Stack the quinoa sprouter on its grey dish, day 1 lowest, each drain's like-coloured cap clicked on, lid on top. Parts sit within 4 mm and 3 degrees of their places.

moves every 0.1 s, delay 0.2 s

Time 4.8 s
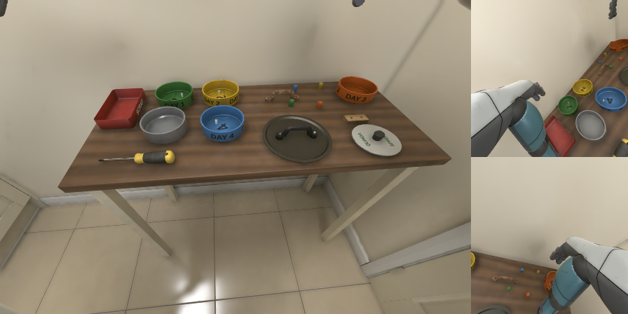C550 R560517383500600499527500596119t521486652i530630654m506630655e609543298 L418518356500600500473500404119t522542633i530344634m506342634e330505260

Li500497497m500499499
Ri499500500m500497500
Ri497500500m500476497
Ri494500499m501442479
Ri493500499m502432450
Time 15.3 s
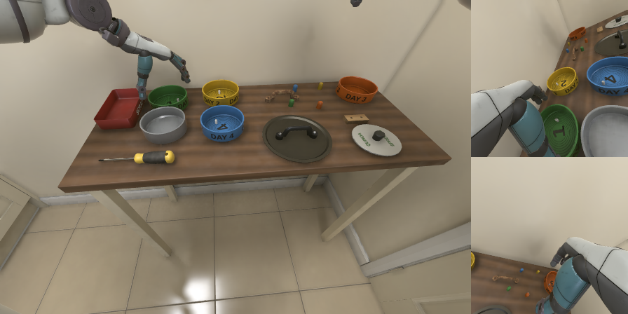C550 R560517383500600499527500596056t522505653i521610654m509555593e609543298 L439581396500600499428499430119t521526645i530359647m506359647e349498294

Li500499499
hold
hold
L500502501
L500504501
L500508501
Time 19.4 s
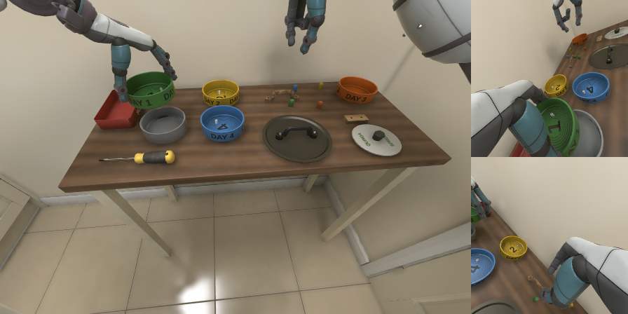C550 R538548388500600500449500586019t521530653i522585655m509555593e615552293 L440567367500600500440500420119t522516650i530366652m505369654e335508274

R504526508500482500500 L510508490499498500500
R505527508500482500500 L507506494
R507527509500482500500 L504504497
R508527509500482500500 L501502498
R508527509500482500500
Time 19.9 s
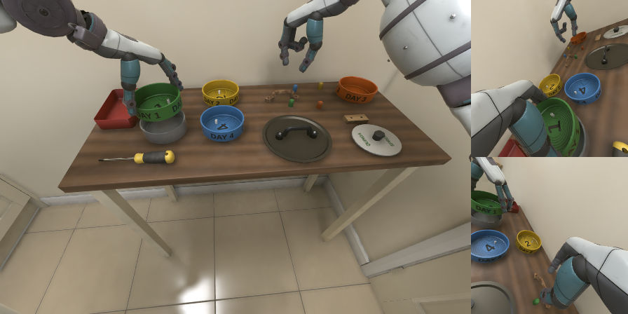C550 R540561392500600500426500567022t521529653i522587655m509554593e613560292 L444571363500600500442500419119t522516650i530366652m505369654e335507275

R508527508500482500500 Lt498494501m501506501
R509527508500483500500
R509524508500485500500
R508521507500487500500
R507517505500489499500
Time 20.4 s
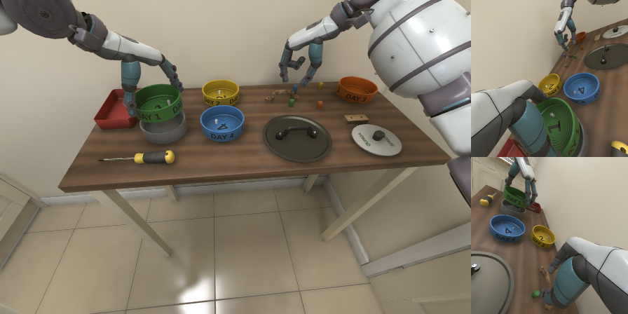C550 R545576397499600500407499538022t521529653i522587655m509554593e609564294 L444571363500600500442500419119t521516650i530366652m506369654e335507275

R506515504500492499500
R504511503500495500500
R502508502500497500500
hold
hold
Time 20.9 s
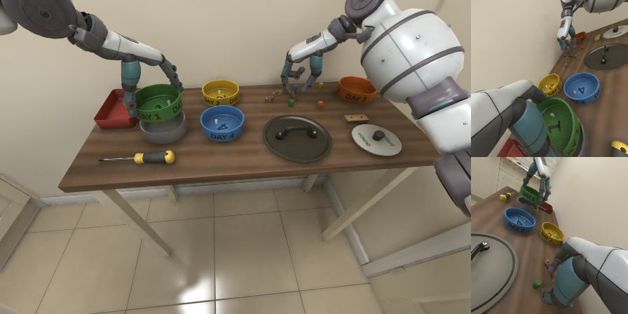C550 R547582398500600500404500527022t521529653i522587655m509554593e606566296 L444571363500600500442500419119t521516650i530366652m506369654e335507275

hold
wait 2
R499502499 L500501500
R497504497 L499503500500500501500
R496508496 L499508500
R496512496t500502500i501497500e503505496 L499512500500500501500
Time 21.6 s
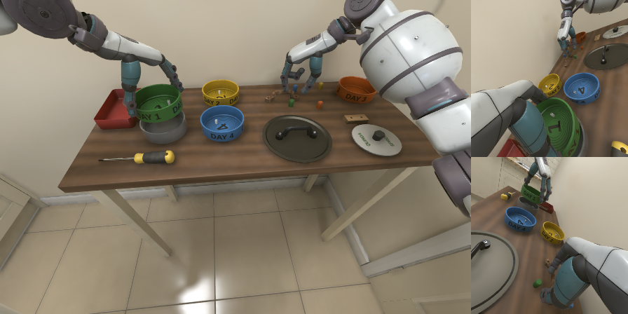C550 R547583398500600500404500527022t521529653i522587655m509554593e606566295 L444571363500600500442500419119t521516650i530366652m506369654e335507275

R497515497t500505500i501493500 L499514500
R498515498 L500513500
R499514499t500504500i501494500 L500511500
R500511500t500504500i501494500 L500509500
R500507500i501494500 L500507500
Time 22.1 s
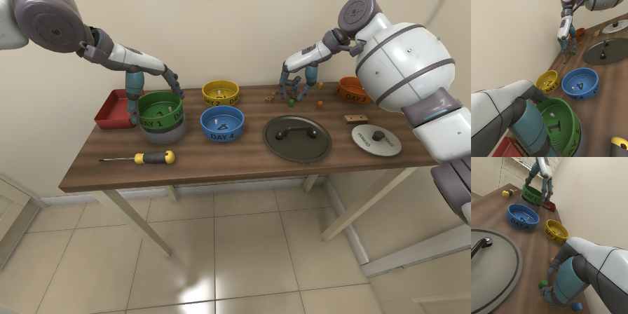C550 R545590397500600500404500527014t522533653i523581655m509554593e607570293 L443578363499600499442499419119t521516650i530366652m506369654e336508276

R500504500t499504500i500494500 L500506500
Rt499504500i500494500 L500504500
Rt500504500 L500503500
Rt500501500i500498499
Rt501503499i501495498m500500499
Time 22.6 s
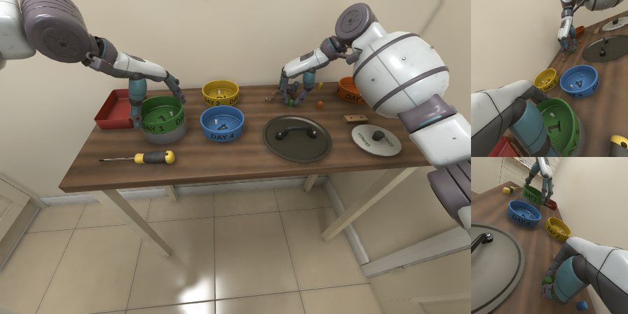C550 R546592397500600500404500527005t521538653i524572656m509554593e607571293 L443581363499600500442499419119t521516650i530366652m506369654e336509276

Rt501507498i501491497m500500496
Rt501511497i502489497
Rm500500496
Rm500500496
Rm500500496 Lt499495501m501507501
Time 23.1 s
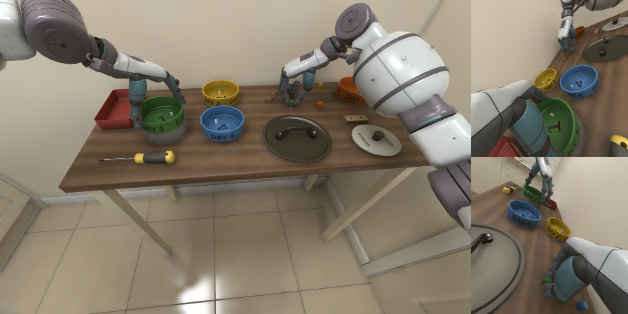C550 R546592397500600500404500527004t521539653i524570655m509554589e607571293 L443581363499600500442499419119t521516650i530366652m506369654e336509276

Rt502508498i501492497m500500496
Rt501504499i500496499m500500496
Rm500500496 L500497501
L500491500
Rm500500499 L500484500
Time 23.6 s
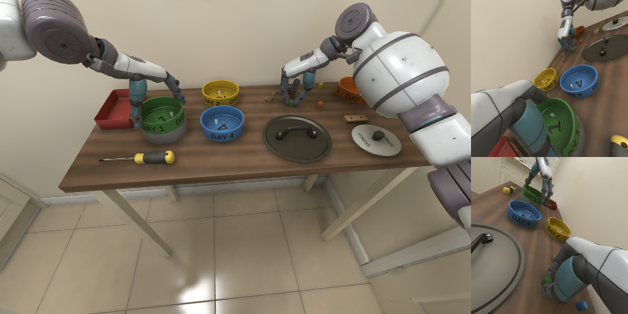C550 R546593397500600500404500527004t521538653i524571655m509555583e607571293 L443581363499600499442499419119t521517650i530367652m506370654e336508276

L501481500501500499500
L501482500
L501486500
L501491500
L500494500
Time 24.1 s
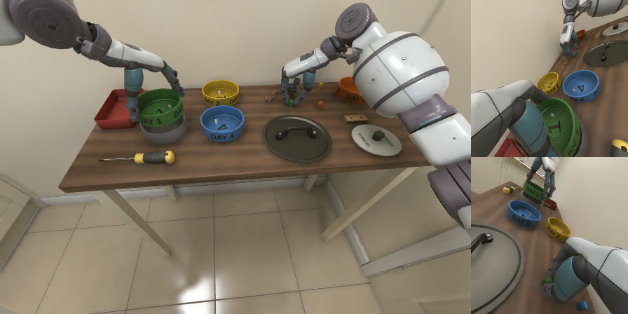C550 R546592397500600500404500527004t521538653i524571655m509555582e607571293 L444572363500600500442500419119t521517650i530367652m506370654e335507275

hold
hold
hold
hold
hold
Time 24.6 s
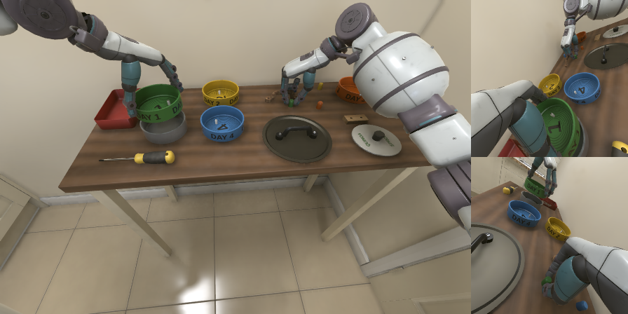C550 R546592397500600500404500527004t521538653i524571655m509555582e607571293 L444571363500600500442500419119t521517650i530367652m506370654e335507275

L500501500
L500504500499500501500
L500508500
L500511500
L499513500
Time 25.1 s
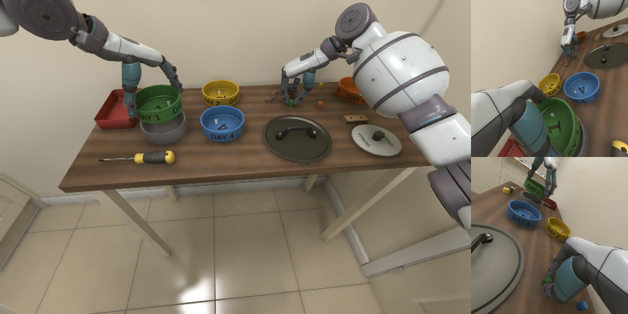C550 R546592397500600500404500527004t521538653i524571655m509555582e607571293 L444573363499600499442499419119t521517650i530367652m506370654e336506275

L499513500
L500511500
L500509500
L500507500
L500506500
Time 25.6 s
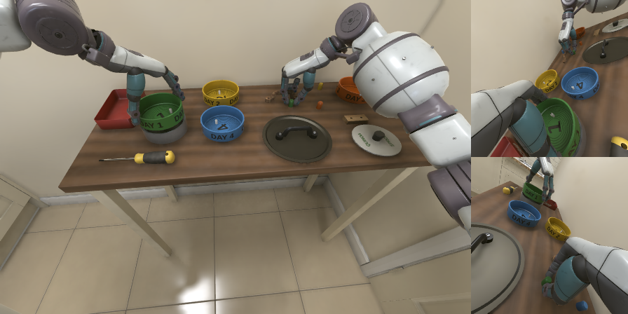C550 R546592397500600500404500527004t521538653i524571655m509555582e607571293 L443579363499600499442499419119t521517650i530367652m506370654e336508276

L500504500
L500503500
hold
hold
hold
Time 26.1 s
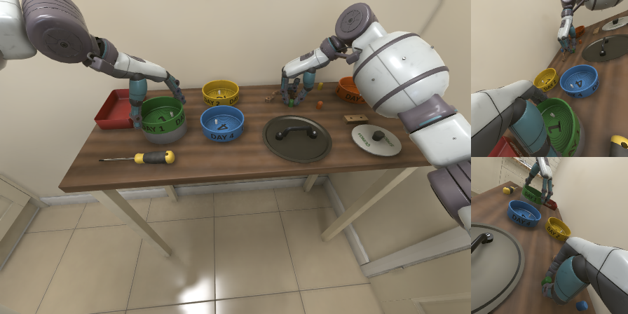C550 R546592397500600500404500527004t521538653i524571655m509555582e607571293 L443581363499600499442499419119t521517650i530367652m506370654e336508277

R500497500 L500500500t500497501i499505502m500503501
R499493500 Lt500501500i500501500m500501500
R496487499 Li500500499m500499500
R492482498500502500500 Lt500500499i500498499
R484477496500504500500 L500500500499500501500t500499499i500495498m500498499
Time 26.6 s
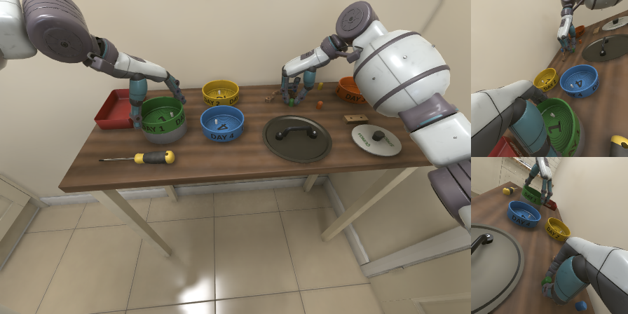C550 R545591397500600500404500527004t521538653i524571655m509555582e606570294 L443581363499600499442499419119t522519649i530366652m506370654e336508276

R476474493500506500500 Lt500500499i500494497m500498499
R470473491500507500500 L500500500t500504497i500491495m500494497
R467474490500508500500t502505499i501494498m500500501e498491505 L499498500t500508495i500490493m500489493
R464475490500508500500t502506499i501493498 L499494500t501511494i500490492m500487491
R464477489500508501500t502507499i501492498m500501499 L500489500t502508495
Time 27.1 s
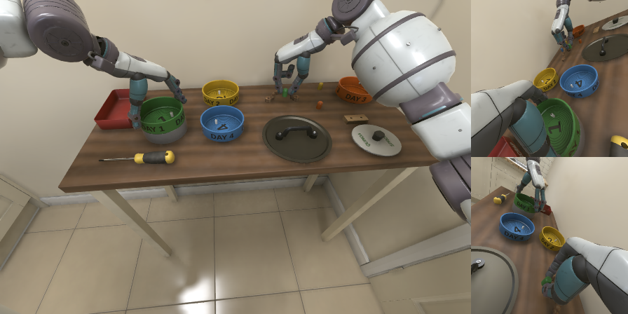C550 R534578393500600500407500536004t521538653i524571655m509555582e605566296 L443581363498600499442498419119t522522647i530362650m506365652e336507277

R463478489500508501500t501508498i501492497m500501498 L500479499t500503498i500498497
R463479489500509501500t501509498i501491497m500501497 L500469499
R462479489500509500500t501511497i502490496 L499458499
R462481489500509500500 L497452498
R461482489500509501500m500500499 L494448496500499500500e497497492
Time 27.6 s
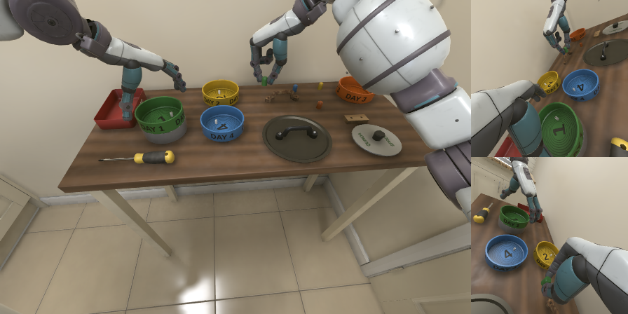C550 R512565387500600500415500552004t522539653i524570655m509556580e600562300 L443567363498600499442498419119t522530642i530354643m506354644e336504274

R461483489500509501500 L490448495e496498490
R460484488500509500500 L485450493500499500500e495501489
R460485488500509500500 L481451491500498500500
R459485488500509500500 L473456490500497500500
R459488488500510500500e478487512 L465462490500496500500
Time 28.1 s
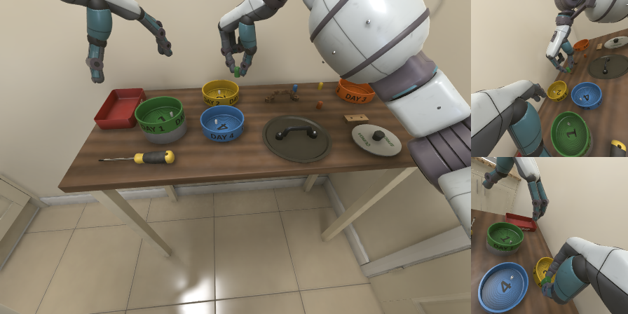C550 R492556381500600500425500566004t522539653i525570655m509556579e591558306 L437540360498600499444499417119t522530642i530354643m506354644e334505269

R458490488500510500500t501508498i501492498e477487512 L457474492499495500500
R458492489500510500500t501509498i501491497e475489511 L451485495499494500500
R457497488500510500500i501490497 L448499500500494500500
R457500488500510500500 L448510505500493501500
R459508488500509500500 L451520511499493501500
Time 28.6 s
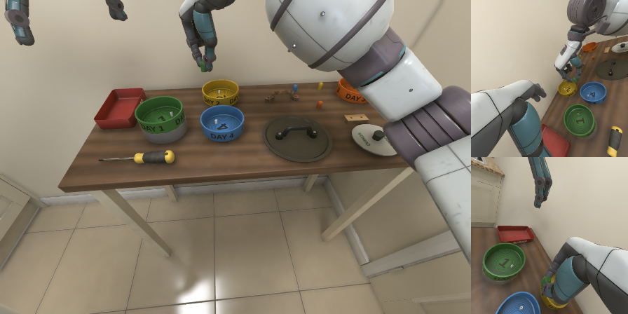C550 R472551375500600500437500578004t522539653i524571655m509556579e578551312 L417527356500600500450500413119t522530642i530354643m506354644e329529266

R463515490500508500500 L454525517500493501500
R471523491500507500500 L458529521500494501500
R478527494500505501500 L462531525500494501500
R487527496500503500500i501491497e494513499 L466533528500494501500
R493525497500502500500t501506498i501494498e499511498 L469533531500494501500e501514496
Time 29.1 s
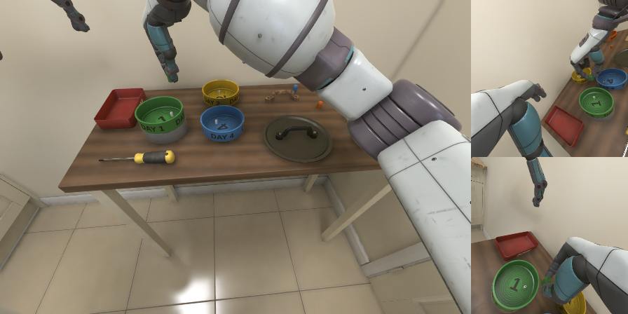C550 R453558369500600500450501586004t522539653i524571655m509556579e565554314 L393538363501600500460500408119t522530642i530354643m506354644e332557268

R496521498t501504499i501496499m500500501 L472533533500494501500
R498516499m500499502 L475532534501495501500
R499511500t500504499m500499503 L480530532501496501500
R500507501 L484526529501496501500
L489521523
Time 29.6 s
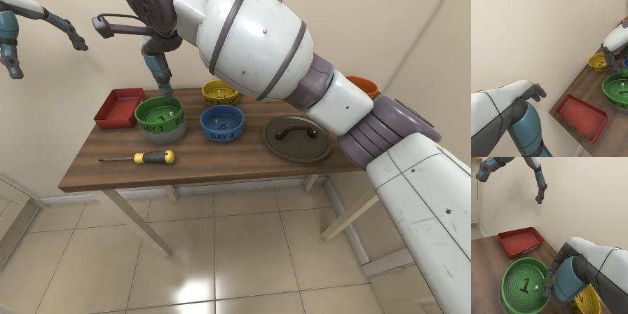C550 R450570368500600500452500588004t522539653i525571655m509555580e565559313 L377556381501600499470499405119t522530642i530354643m506354644e332561267

R501501500 L493517518501498501500
L496513512
L498509507
L499505503
hold
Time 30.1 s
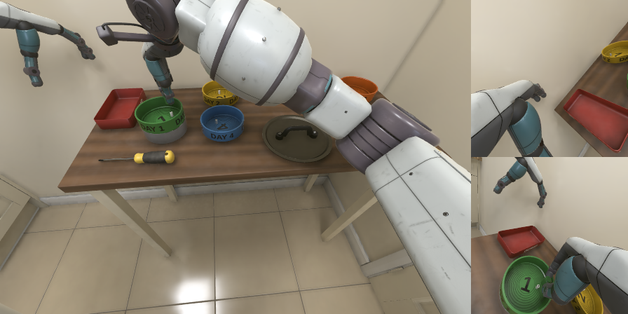C550 R450571368500600500452500588004t522539653i525571655m509555582e565560313 L373564389500600499473499404119t522530642i530354643m506354644e332559268

hold
hold
hold
R499503499
R499506499
R498510498
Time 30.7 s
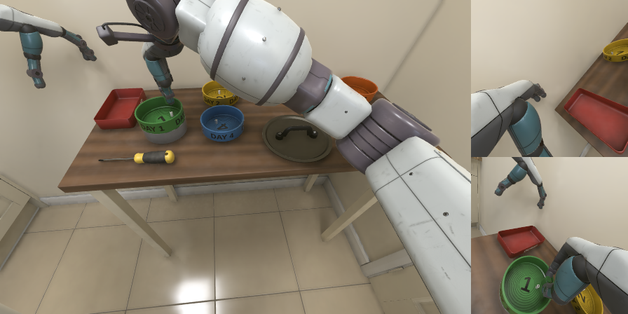C550 R450571368500600500452500588004t522539653i525571655m509555582e565560313 L373565389500600500473500404119t522530642i530354643m506354644e332559268

R499512498
R499512499
R500511500
R500509502
R500508504
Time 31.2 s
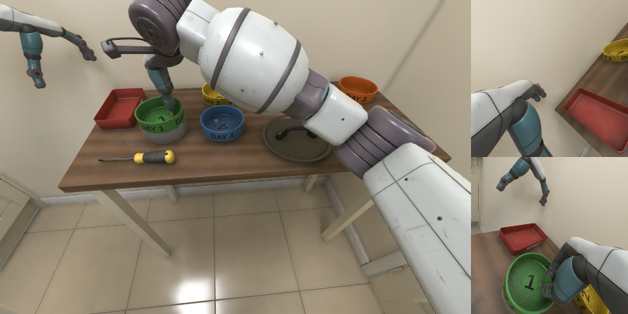C550 R449577367500600500452500588004t522539653i525571655m509555582e565564312 L373565389500600500473500404119t522530642i530354643m506354644e332559268

R500506504
R501506503
R501505502
R500504500
hold
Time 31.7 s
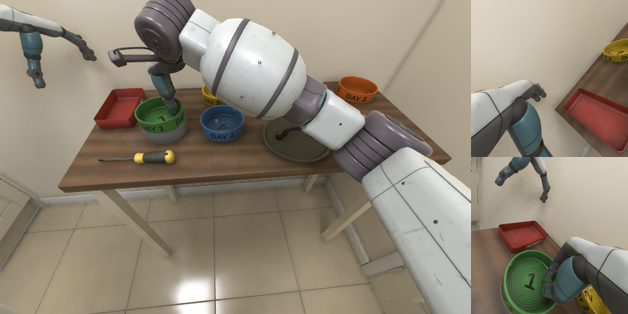C550 R449580369500600500452500588004t522539653i525571655m509555582e565566312 L373565389500600500473500404119t522530642i530354643m506354644e332559268

hold
hold
R500501500t500502499i500498499
R500503500t500499500i500499500
R500503499i500501500
R501503499i500501500
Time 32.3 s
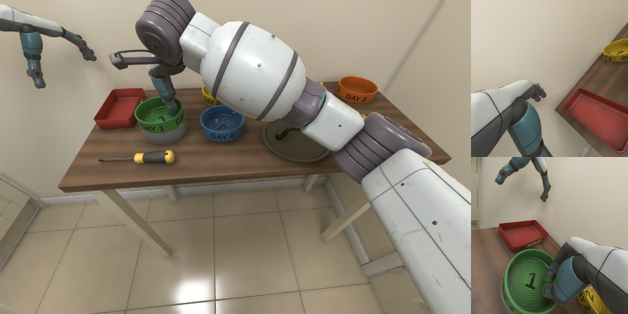C550 R449581369500600500452500588006t521537653i524572655m509555582e565566311 L373565389500600500473500404119t522530642i530354643m506354644e332559268

Rt500499500i500501500
R500501500i500502500
Rt500496500i499505500
hold
R500497500t500498500i499506500m500498504
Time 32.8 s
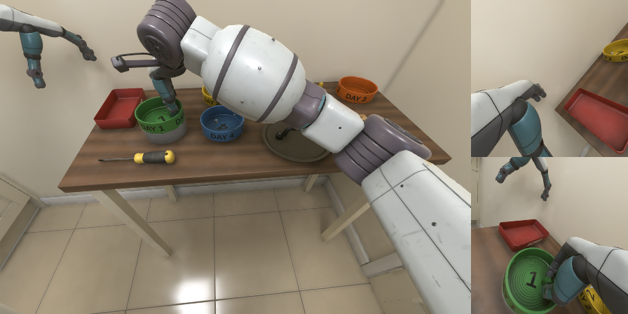C550 R449582368500600500452500588010t521535653i524576655m509555582e565567311 L373565389500600500473500404119t522530642i530354643m506354644e332559268

R500493500t500503501i500497500m500499511e501492502
R500489500t500505501i500494500
R500487500t500506500i501493500
R500489500t500507500i501493500
R500492500t500506500i501493500
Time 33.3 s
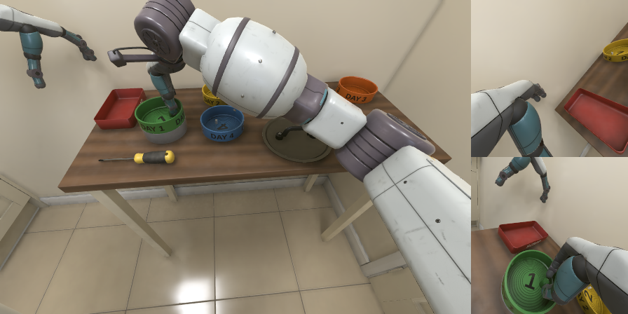C550 R449577368500600500452500588004t521539654i524572655m509554592e565564312 L373565389500600500473500404119t522530642i530354643m506354644e332559268

R499496500t500505500i501493500
Rt500506499
R499501500t500506499
R500502500t500505500
R500504500t500504500
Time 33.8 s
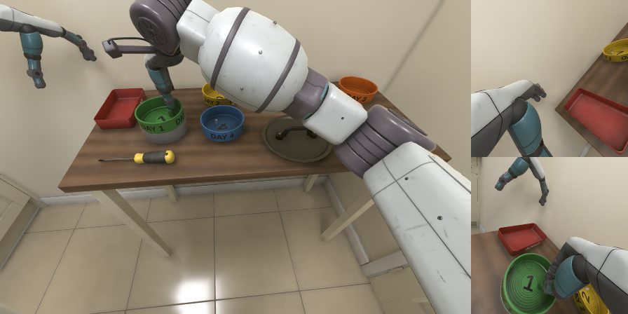C550 R449576368500600500452500588000t521546653i525564655m509554593e565563313 L373565389500600500473500404119t522530642i530354643m506354644e332559268

R500506500
R500508500t500503499i500498500
R500508500m500500499
R500509500t501506498i501494498m500500498
R500512500t501507497i502488496m500499496
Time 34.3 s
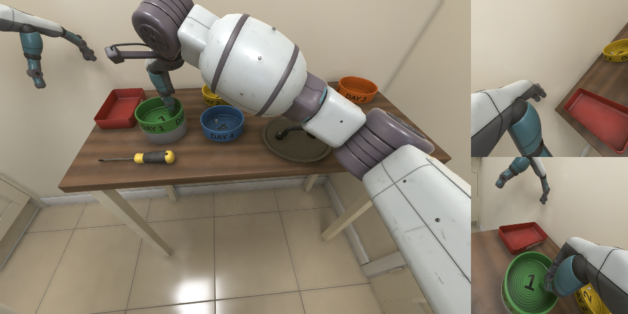C550 R449578368500600500452500588000t521548653i525565655m509554592e565564312 L373565389500600500473500404119t522530642i530354643m506354644e332559268

R500514501500501500500t501506498i502490497m500500496
R500515501i501493498m500500496
R501516501i501493498m500500497
R501517501t502508498i501492497m500500496
hold
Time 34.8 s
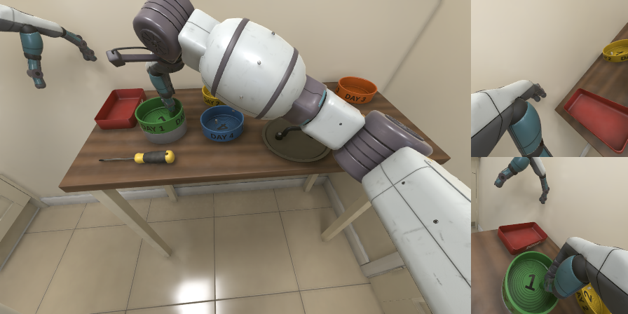C550 R449579369499600501452499588000t521548653i525564655m509554587e565565313 L373565389500600500473500404119t522530642i530354643m506354644e332559269

Rt502510498i502490497m500500496
R500517501t502508498i502488496m500501497
Rt501505499i501490497
Ri501493498m500501500
R501514501t502506498i501492497 L500498502
